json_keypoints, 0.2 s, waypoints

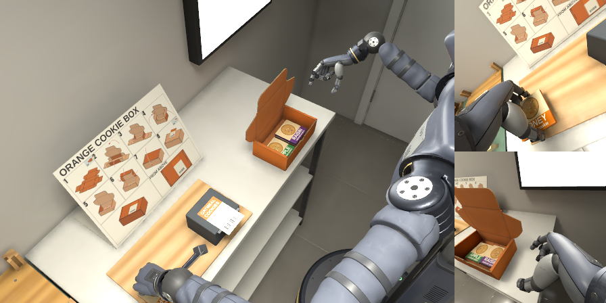R 468 -347 973, -1 65 -76, 100 1 0, 47, tips 15 4 124, 15 89 125, 6 44 74, -10 40 66, -21 39 60. L 535 522 908, 0 0 -100, -100 4 0, 57, tips 15 3 125, 15 -93 127, 6 -44 63, -10 -42 57, -22 -42 51. Base. Camera 156 757 1962, 35 -53 -78, -85 -53 -2
{"right": {"points": [469.1, -424.9, 1064.5, 434.4, -347.7, 973.1, 501.8, -346.7, 973.2], "thumb": [14.9, 4.0, 124.3], "index": [15.1, 89.1, 125.4], "middle": [6.2, 43.7, 74.1], "ring": [-9.8, 39.9, 66.4], "little": [-21.5, 39.3, 60.0]}, "left": {"points": [534.8, 521.7, 1028.2, 496.5, 523.7, 908.2, 572.9, 520.8, 908.1], "thumb": [14.9, 2.9, 124.8], "index": [14.9, -93.0, 127.2], "middle": [6.3, -44.3, 63.4], "ring": [-10.2, -41.6, 56.8], "little": [-21.8, -41.6, 51.2]}, "base": [0.0, 0.0, 0.000]}

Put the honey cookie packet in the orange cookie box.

{"right": {"points": [468.2, -425.5, 1064.8, 433.8, -348.2, 973.3, 500.8, -347.2, 973.4], "thumb": [14.6, 3.9, 124.1], "index": [15.0, 89.6, 125.2], "middle": [6.2, 43.7, 73.4], "ring": [-9.7, 40.0, 66.0], "little": [-21.3, 39.3, 60.1]}, "left": {"points": [532.6, 510.8, 1079.0, 501.7, 512.4, 959.1, 562.8, 510.1, 958.9], "thumb": [15.5, -5.0, 125.8], "index": [14.8, -90.6, 126.9], "middle": [6.3, -44.5, 63.0], "ring": [-10.6, -41.9, 56.7], "little": [-21.4, -41.8, 50.7]}}
